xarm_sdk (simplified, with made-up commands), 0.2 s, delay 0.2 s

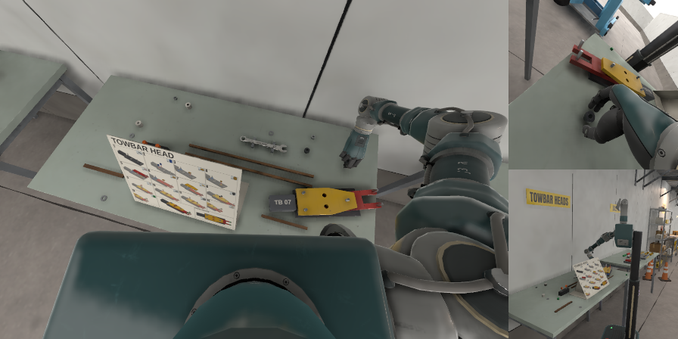R 436 -391 27, -2 0 -100, -97 24 2, 35, tips 15 22 125, 23 72 125, 6 73 125, -10 40 66, -22 39 59. Base. Head 1 69. Camera 110 -4 731, 36 1 -93, 2 -100 0
arm.set_servo_cartesian([435.8, -391.1, 26.6, 178.9, -0.1, -104.1])
arm.set_gripper_position(314)
arm.move_thumb(15.2, 21.9, 124.8)
arm.move_index(23.4, 72.0, 125.4)
arm.move_middle(6.2, 72.5, 125.4)
arm.move_ring(-10.0, 40.1, 66.0)
arm.move_little(-21.5, 39.0, 59.5)
base.move(0.0, 0.0, 0.0)
head.move(1.3, 68.8)

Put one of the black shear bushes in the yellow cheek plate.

arm.set_servo_cartesian([436.2, -391.1, 23.5, 179.0, -0.2, -104.1])
arm.set_gripper_position(180)
arm.move_thumb(15.3, 30.4, 124.8)
arm.move_index(23.4, 63.8, 125.5)
arm.move_middle(6.2, 64.3, 125.4)
arm.move_ring(-10.0, 40.2, 65.4)
arm.move_little(-21.4, 39.0, 60.1)
head.move(1.2, 68.7)
